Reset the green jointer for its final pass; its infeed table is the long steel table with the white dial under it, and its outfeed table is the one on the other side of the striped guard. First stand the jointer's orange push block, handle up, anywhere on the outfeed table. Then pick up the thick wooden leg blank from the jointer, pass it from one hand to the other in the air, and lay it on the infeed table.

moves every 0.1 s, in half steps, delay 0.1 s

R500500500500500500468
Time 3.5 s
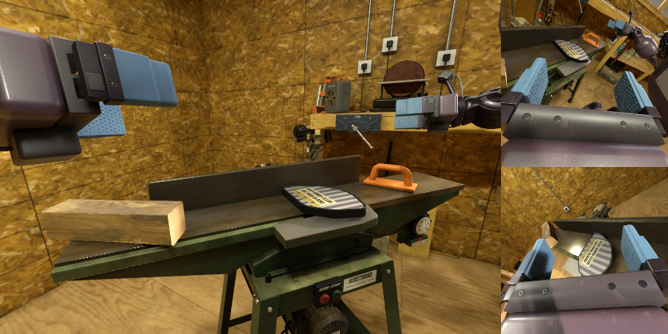C516 R592513405414507550549540578094e682524313 L469500314558508581579471446094e454535200

R504506505500500496500
R511514513499500492500
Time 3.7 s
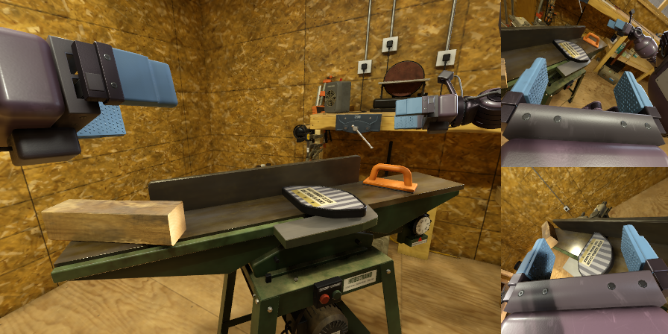C516 R592513406414508550549539578094e682524313 L469500314558508581579471446094e454535199

R522524526498500484500
R532534535499502475500
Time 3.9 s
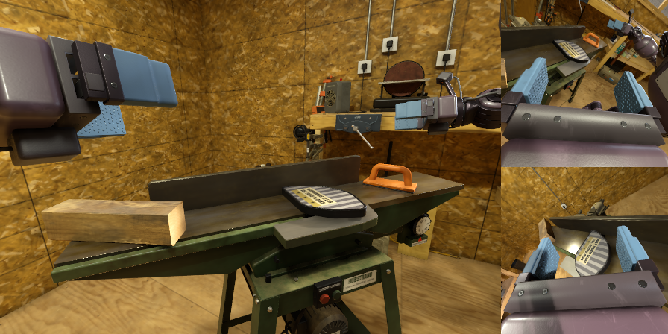C516 R594515407414511550550538578074e683523314 L469500314558508581579471446094e454535199

R540544543499502468500
R543550546498502467500
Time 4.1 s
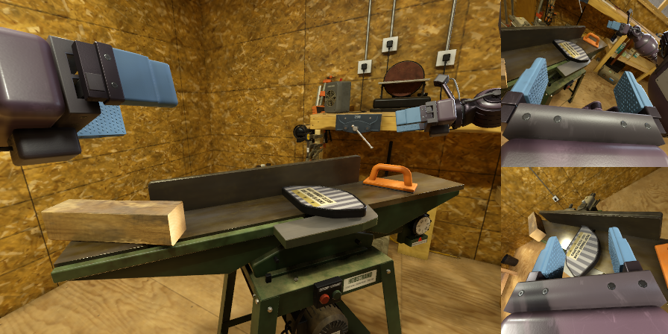C516 R598520412417522551555531577062e686517318 L469500314558508581579471446094e454535199

R544552550500502466500
R546552549499500464500
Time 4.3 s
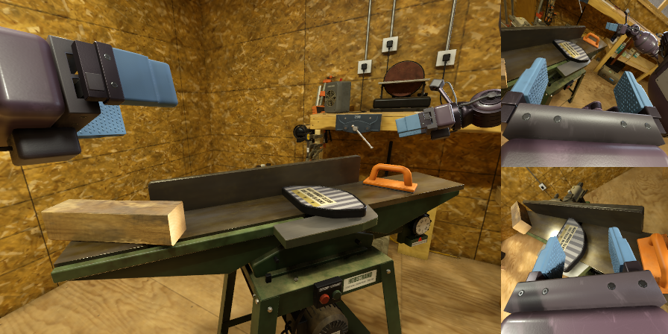C516 R602524416419530551558527577062e687514320 L469500314558508581579471446094e454535199

R547550551499502464500
R549550550499502464500
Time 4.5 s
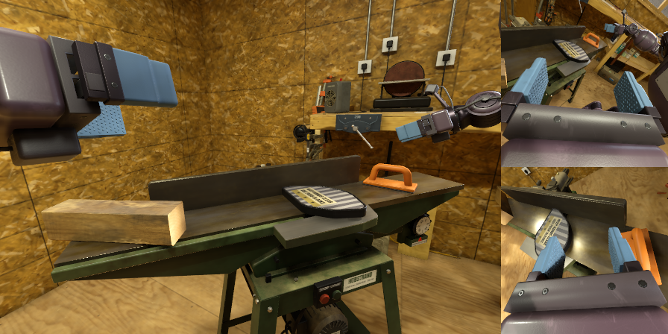C516 R608530423425542551562517577062e690507326 L469500314558508581579471446094e454535199

R545548547498502467500
R542544544498502467500
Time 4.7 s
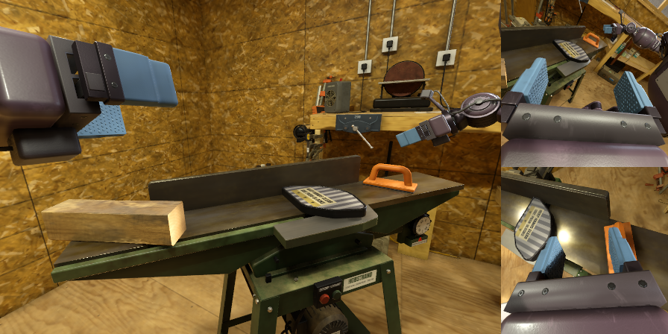C516 R613536428431551551564510576062e691503331 L469500314558508581579471446094e454535199

R536536538498502473500e503474537
R528528528499502479500e497506520
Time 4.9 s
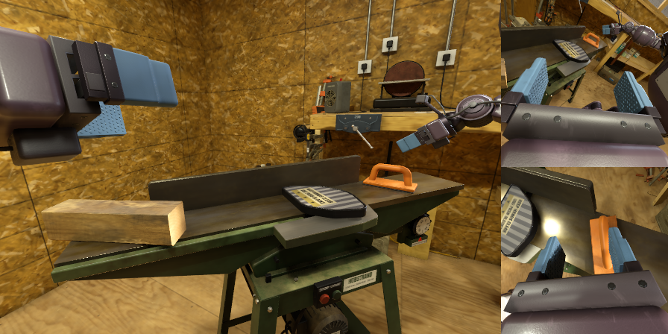C516 R616540432437558551565503576062e691499335 L469500314558508581579471446094e454535199

R517518517500500487500e495520508
hold
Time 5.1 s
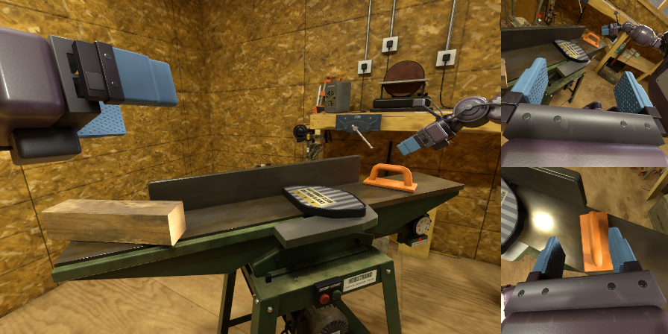C516 R618541434440561551565501576062e691501336 L469500314558508581579471446094e455535199

hold
hold
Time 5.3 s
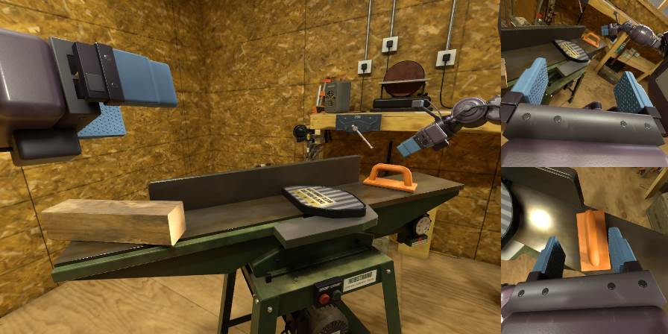C516 R618542434440562551565500576062e690502337 L469500314558508581579471446094e454535200

R500502500
R495512508500502500500
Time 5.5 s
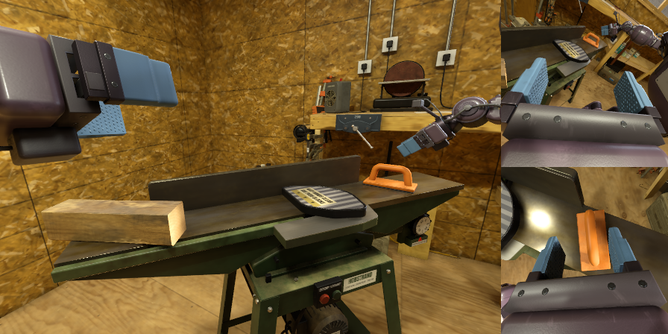C516 R619542434440562551565500576062e690502337 L469500314558508581579471446094e454535200

R487526518500504500500
R482544526500504500500
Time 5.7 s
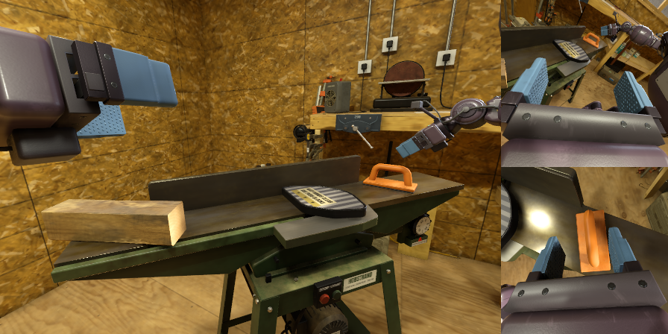C516 R618543435441562552566500575062e690502337 L469500314558508581579471446094e454535200

R480560527500504500500
R484558521
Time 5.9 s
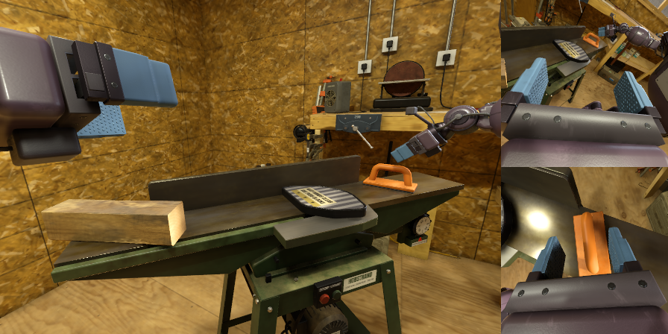C516 R615550439442562552567500574062e688507342 L469500314558508581579471446094e454535200

R490550512
R494536507
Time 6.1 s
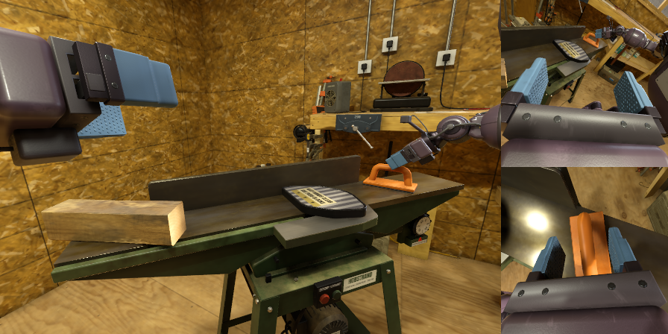C516 R614555440442562553567500574062e687509343 L469500314558508581579471446094e454535200

R497526503500500500460
R498514501500500500460
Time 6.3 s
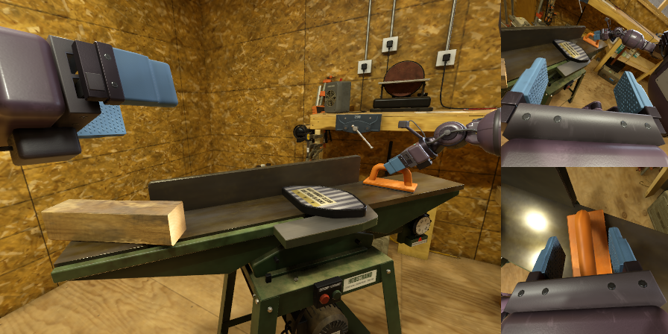C516 R614558441442562553567500574062e686512344 L469500314558508581579471446094e454535200

R500506500500500500460
hold
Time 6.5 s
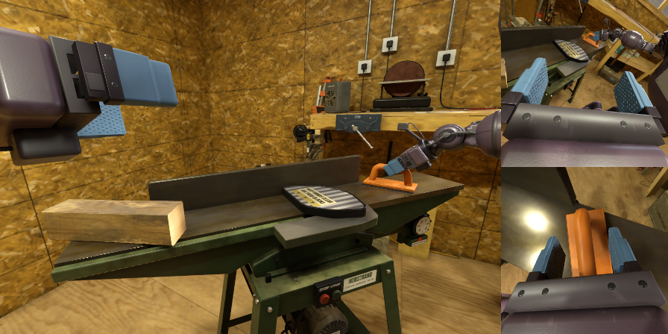C516 R613559441442562553567500574059e686513344 L469500314558508581579471446094e454535200

R500502500500500500460
R500500500500500500460
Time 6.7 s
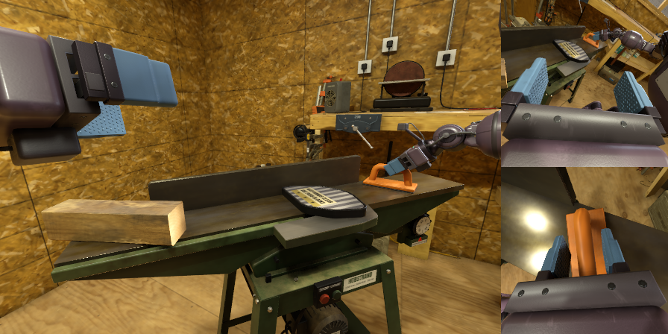C516 R613560441442562553567500574038e686513344 L469500314558508581579471446094e454535200

R500500500500500500470
hold
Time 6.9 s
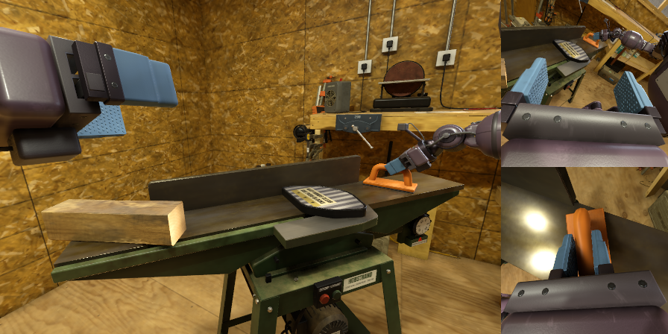C516 R614560441442562553567500574022e686513344 L469500314558508581579471446094e454535200

hold
hold
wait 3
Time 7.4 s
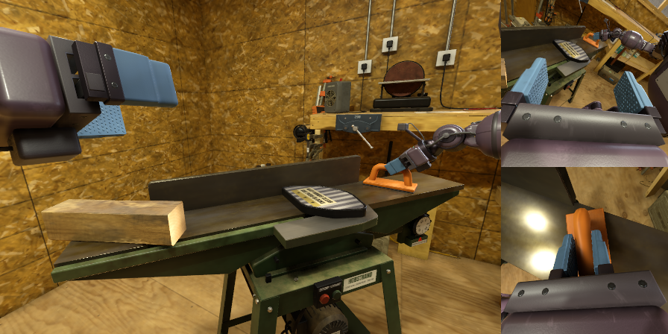C516 R614560441442562553567500574022e686513344 L469500314558508581579471446094e454535200

hold
R501482497 L498504505496496501500
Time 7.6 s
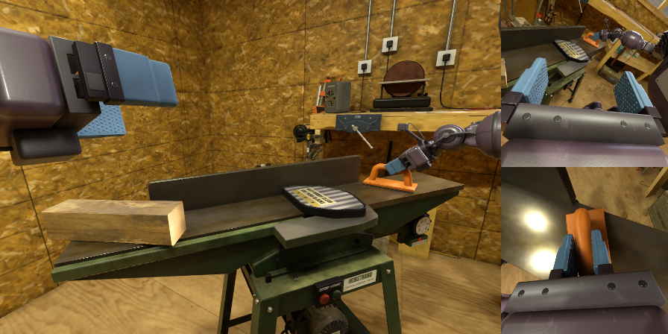C516 R613560441442562553567500574022e686513344 L469500314558508581579471446094e454535200

R502462495 L495510510491492504500
R502434493 L493516520484486504500
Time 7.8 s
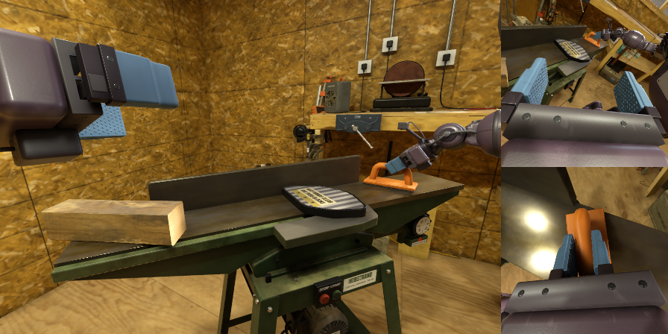C516 R614557440442562553567500574022e686512344 L469501315556509582581471449094e454535199

R500416489 L489522528479480506500
R492402486 L487524533477476507500
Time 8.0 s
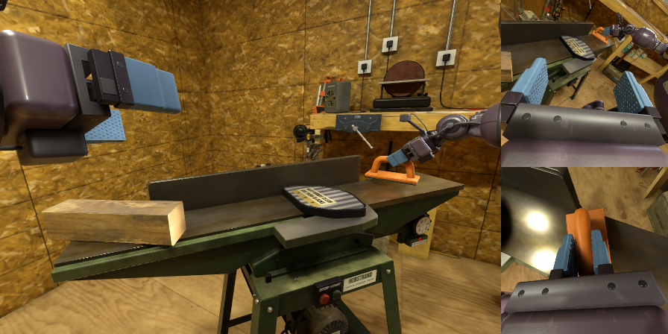C516 R614550440442562553567500574022e687509343 L468502317551515584584469455094e452531199

R481398479500496500500 L484526532475476507500
R456410469500490500500 L484528532474474505500
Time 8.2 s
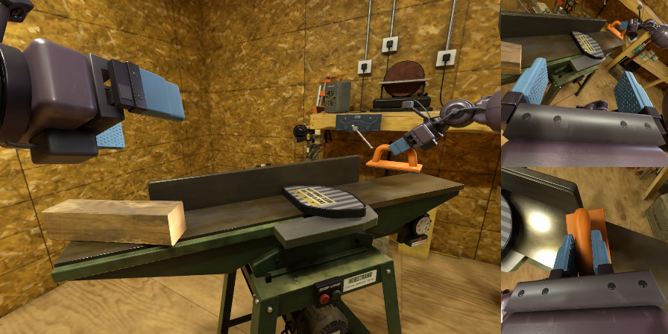C516 R612537437441562552567500575022e690501343 L466506322541526587589467468094e447523200

R432430461500486500500e497498514 L485528533472472506500
R413458456500482500500e490524525 L485528533475472507500
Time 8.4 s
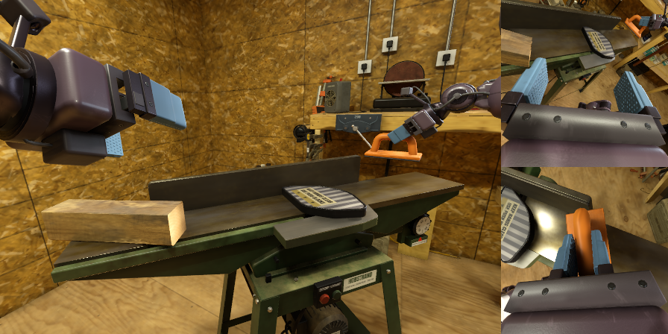C516 R608531434440562550564500577022e690498343 L465508324535533588591466477094e446520200

R402482456501480502500e485522540 L483528534475472507500
R398496455501480502500 L483526534474472505500
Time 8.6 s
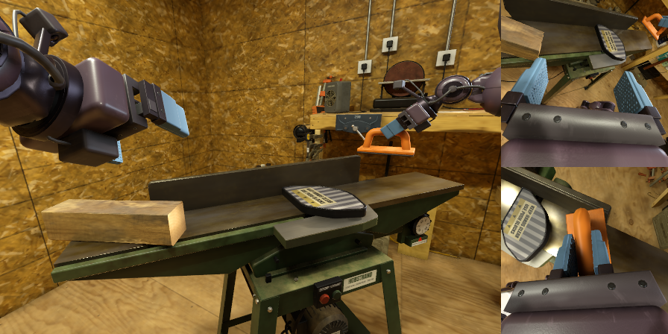C516 R598527429437562546559500581022e689501345 L463511328525542587594467489094e443516203

R396500456500480500500 L483526534476472505500
R394500457500478500500 L483526534479470506500e491494555
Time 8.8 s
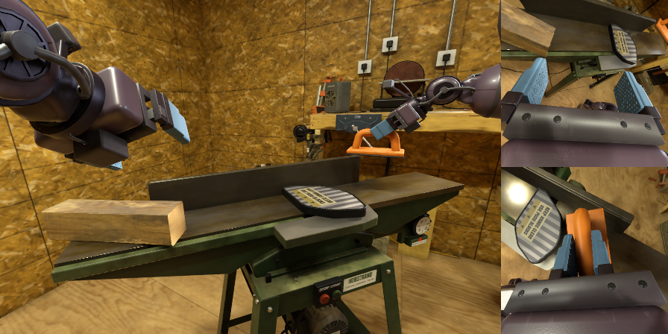C516 R587527425433562542553500585022e687502351 L462514332515550585595468501094e441515208

R396500456500478500500 L485528533479470506500
R397500458500480500500 L486526535479468506500
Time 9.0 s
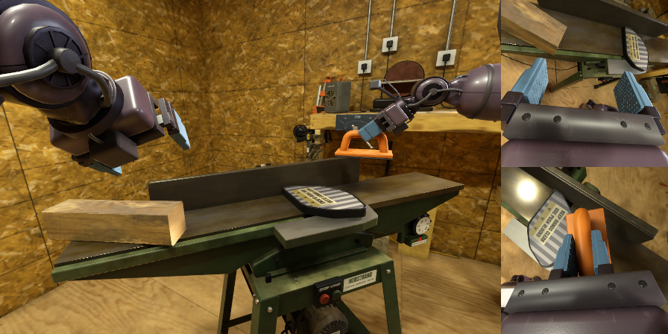C516 R576527420430562536546500589022e685503358 L460516335505556582595471514094e440514214

R395500458500480500500e450510589 L484528536480468503500
R393498461500480500500e443504594 L483526534482466504500
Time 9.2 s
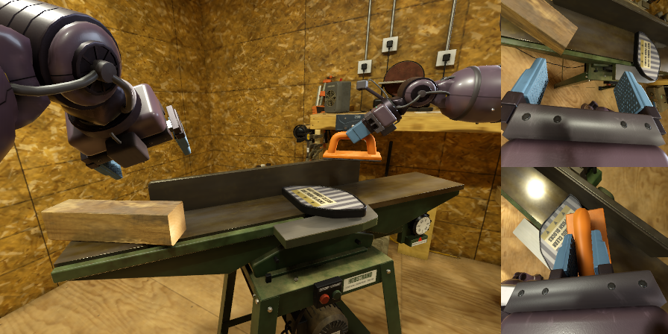C516 R566528416428562531540500592022e680505367 L458519339495562578593474527094e439514220

R395498460500478500500e434500597 L483526534482466504500
R396498462501478502500e424500593 L485524533485466506500
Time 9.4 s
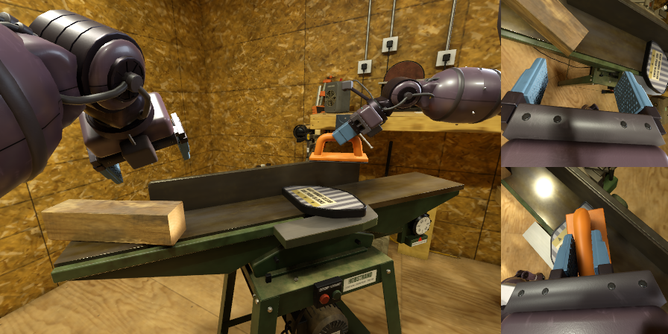C516 R552527411426562524531500595022e671506382 L456523343483568571588478542094e439516231

R395500465501480502500e417492593 L484526536485466506500
R393500465500480500500e405488593 L485528533487466505500
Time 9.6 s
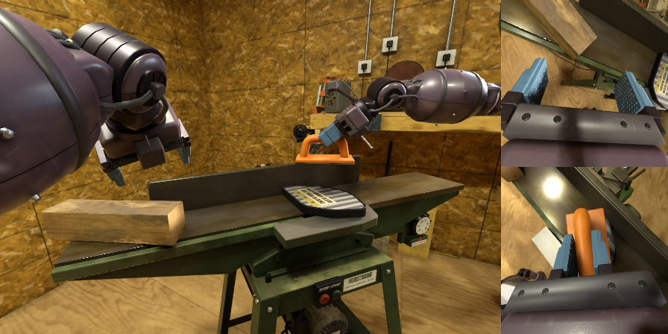C516 R541527407424562519524500597022e662505391 L454525347473571565582482554094e440516238

R394500467500480500500e403482588 L485528533488466502500
R402498473500480500500 L484522532491468504500
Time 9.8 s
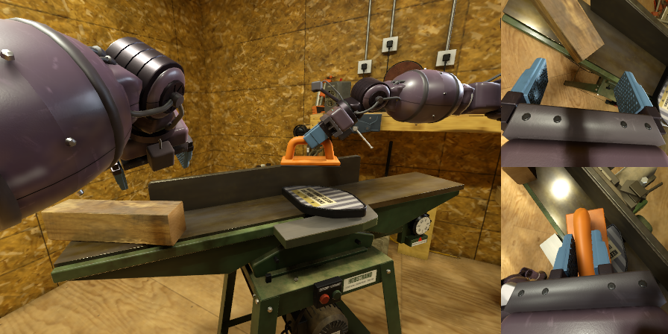C516 R532528404423562515518499598022e657505396 L453528350467573559577485562094e441516241

R415498474498482501500 L489518528491470505500
R418502475498484501500 L490518525493472505500
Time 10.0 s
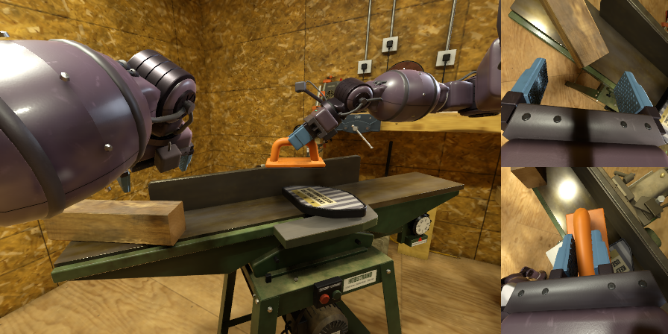C516 R520527401422562508510500599022e642502407 L451530354457575551568489573094e443517251

R417508478500484500500e410546534 L488522526494472502500
R415514479500484500500e410572521 L487520528494470502500
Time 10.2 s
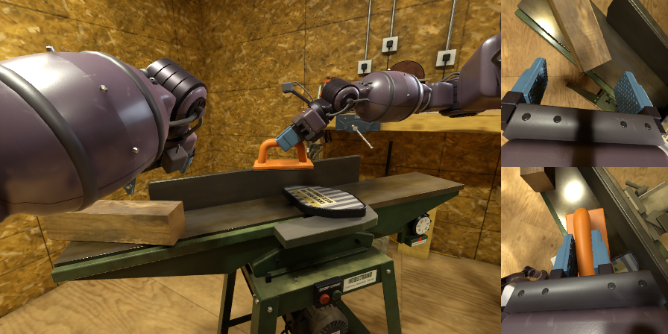C516 R514528399422562505506499600022e638503410 L451532356453575547562491578094e444517253

R421538483498484501500e417578508 L490520530495468504500e515486556
R429564488498486501500e431572498 L489520532494466507500e514470559
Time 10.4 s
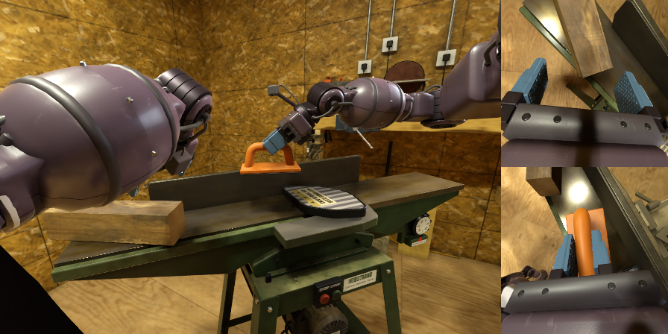C516 R505530397422562501501499600022e628510412 L449534359448576539553493584094e446518259

R449590496e456568486 L486524531494464507500e514466561
R471598502500496500500 L486524531496464506500e517466562
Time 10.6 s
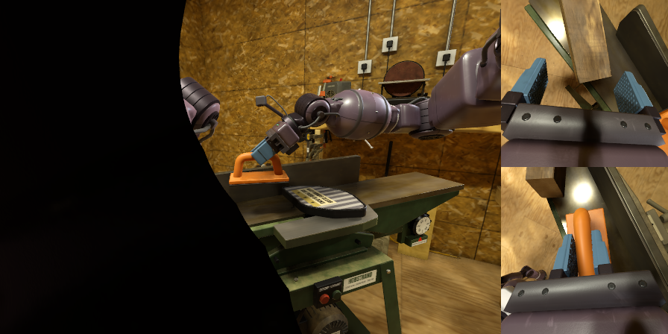C516 R498538396422562497496500600022e621517412 L448536362442575531542496591094e447515265

R489590506 L490522530496466506500e520468559
R496572506 L491518527498468505500e521470556
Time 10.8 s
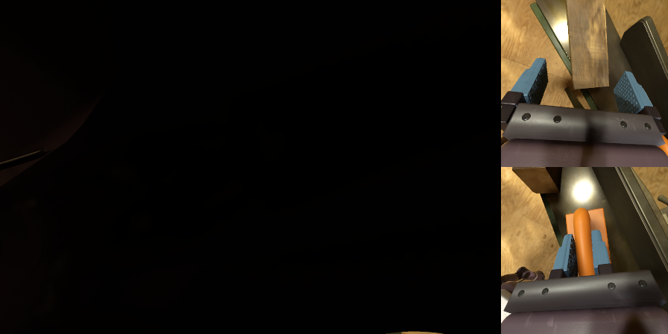C516 R496548397422562497495500600022e618523411 L446539365437574522530498595094e449511271

R498554505 L493514520497474503500e519476546
R499540503 L492510514499482503500e516482530
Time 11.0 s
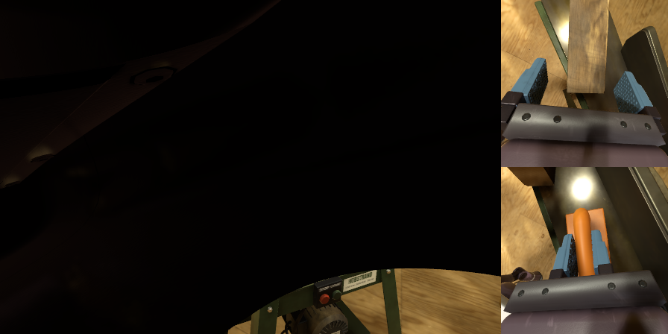C516 R495556397422562496495500600022e618529408 L445541368433573512517500598094e452507279

R499526503 L496504508e508488516
R501518502 L501500504500498500500
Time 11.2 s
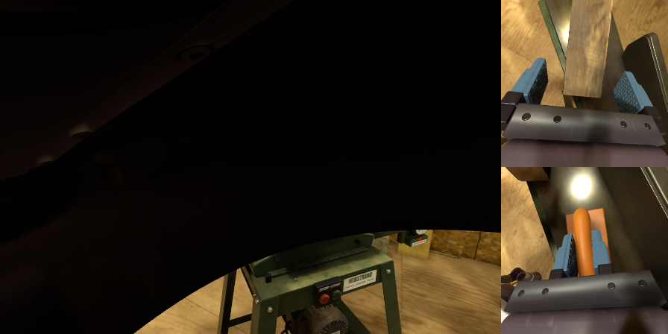C516 R495559398422562497495500600022e618530407 L445542369432573509514500599094e453506281

hold
R501506502500500500500
